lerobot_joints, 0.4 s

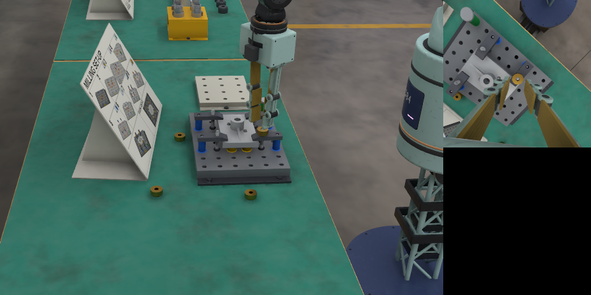R joints -16 38 127 0 15 163, 612 164 125, 1 0 -100, -54 84 0, 38. Torso joints 221. Camera 902 1644 904, -11 -86 -50, -99 11 3
{"j1.pos": -15.8, "j2.pos": 38.1, "j3.pos": 126.7, "j4.pos": -0.4, "j5.pos": 15.0, "j6.pos": 163.3, "grip.pos": 22, "t1.pos": 221.1}

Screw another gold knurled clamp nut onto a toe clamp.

{"j1.pos": -16.7, "j2.pos": 38.1, "j3.pos": 120.6, "j4.pos": -0.3, "j5.pos": 21.1, "j6.pos": 141.2, "grip.pos": 27, "t1.pos": 221.0}
